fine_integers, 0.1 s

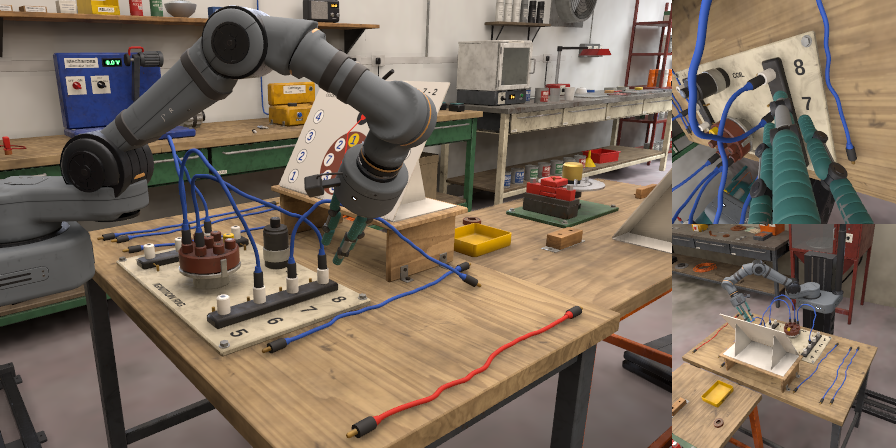R 505 -258 136, 10 60 -80, 46 -74 -49, 33. Base. Camera -46 -970 446, 58 76 -29, 79 -61 -1
50541,-25754,13566,-24602,-5612,-3272,3331,0,0,0

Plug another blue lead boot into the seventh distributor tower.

52588,-26476,13344,-25562,-1800,-2730,3331,1,-3,-1
